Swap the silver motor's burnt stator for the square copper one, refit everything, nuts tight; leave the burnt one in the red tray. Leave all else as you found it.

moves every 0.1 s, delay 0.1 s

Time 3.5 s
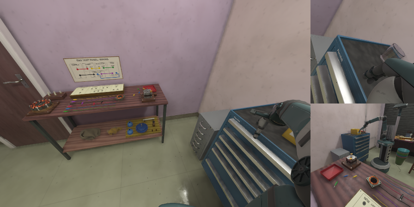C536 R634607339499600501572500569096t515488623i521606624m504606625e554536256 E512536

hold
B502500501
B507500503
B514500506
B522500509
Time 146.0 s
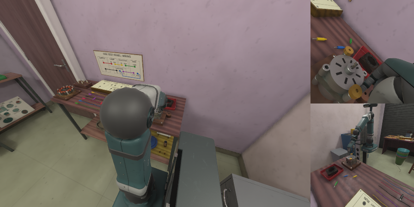C539 R511633390500600500528500596018t516523624i515569625m506543574e486535288 E428539

R506500511i500500499
R502500512500499500500i500503500
R497500511
R494500510500498500500
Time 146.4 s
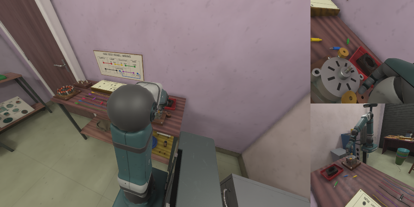C539 R512633394500600500527500596020t514521624i515570625m506543574e487535292 E428539

R491500507500497500500t501502500
R489500505500497500500t504505500
R488500502501498500500t508508500
R487500499501498500500t512509500
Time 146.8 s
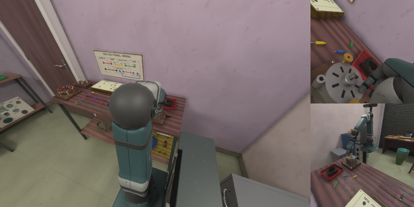C539 R507633396500600500523500597025t505516624i515570625m506543574e486535293 E428539

R488499495t516511500
R493500492t514512499
R503500492500501500500t504505500
R511499495500503500500t497499500
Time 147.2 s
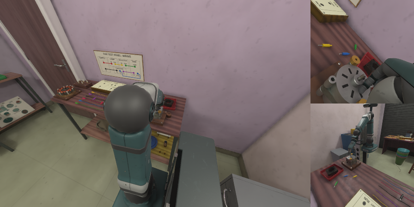C539 R506632393500600500522500597015t520527624i515570625m506543574e486535290 E428539

R510500497t495496501
hold
hold
R501500500t499499500
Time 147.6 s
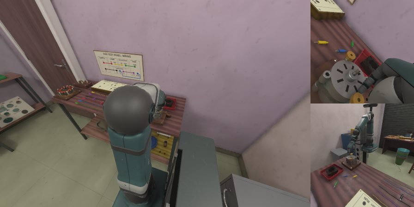C539 R508632392500600500525500597018t516524625i515570625m506543574e486535290 E428539

hold
hold
R500490500t500490500i500510500
R499477500t500484500i500516500
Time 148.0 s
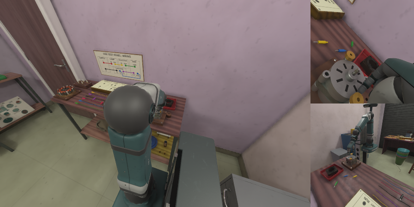C539 R508631392500600500525500597021t515522625i515572625m506543574e486535289 E428539

R497466500t500485500
R493461501500499500500i500508500
R487462501500497500500
R482467501500495500500
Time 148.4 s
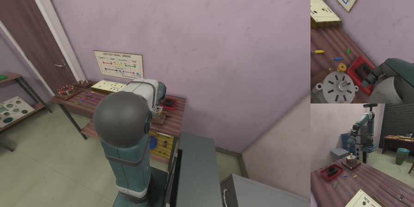C539 R505615393500600500522500597043t515507625i515586625m506543574e484534282 E428539

R482474502500495500500
R485481502500497500500
R491490501
hold
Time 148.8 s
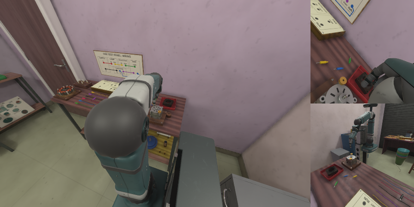C539 R500606393500600500518500598044t515506625i515587626m506543574e483534279 E428539

R499500501500500500500
hold
R499500500
hold
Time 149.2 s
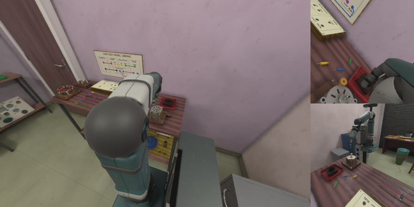C539 R499606393500600500517500598044t515506625i515587626m506543574e483534279 E428539

R499500500
hold
R499500500
hold
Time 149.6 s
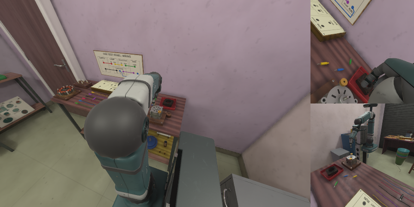C539 R499606393500600500517500598044t515506625i515587626m506543574e483534279 E428539

hold
hold
hold
hold
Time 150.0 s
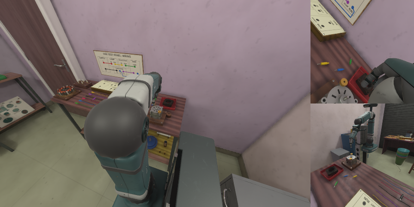C539 R499606393500600500517500598044t515506625i515587626m506543574e483534279 E428539

done
